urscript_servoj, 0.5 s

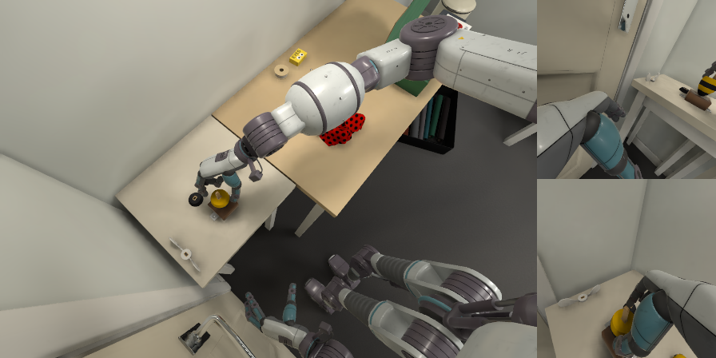R joints 74 21 -92 100 48 -43 58, 562 227 911, -23 31 -92, 79 61 1, 42, tips 21 15 153, 22 101 155, 8 54 93. L joints -45 1 10 123 -16 -12 93, 252 295 741, 66 -40 -64, -49 -87 4, 119, tips 21 14 152, 30 -130 154, 6 -130 154. Torso joints 556. Base. Camera 308 281 1611, 26 -26 -93, -67 -74 2
servoj([1.2985, 0.3734, -1.5996, 1.7493, 0.8421, -0.7568, 1.0194]) # right
rq_move(165) # right
set_thumb([0.021, 0.015, 0.153]) # right
set_index([0.022, 0.101, 0.155]) # right
set_middle([0.008, 0.054, 0.093]) # right
servoj([-0.7870, 0.0184, 0.1675, 2.1474, -0.2848, -0.2181, 1.6275]) # left
rq_move(0) # left
set_thumb([0.021, 0.014, 0.152]) # left
set_index([0.030, -0.130, 0.154]) # left
set_middle([0.006, -0.130, 0.154]) # left
set_torso([0.556])
set_base([0.000, 0.000, 0.0000])

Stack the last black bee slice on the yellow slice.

servoj([1.4024, 0.3284, -1.6192, 1.6122, 1.1088, -0.6919, 0.7822]) # right
rq_move(169) # right
set_thumb([0.021, 0.016, 0.153]) # right
set_index([0.022, 0.100, 0.155]) # right
set_middle([0.008, 0.054, 0.094]) # right
servoj([-0.7860, 0.0216, 0.1685, 2.1463, -0.2821, -0.2180, 1.6293]) # left
set_base([0.000, 0.000, -0.0001])
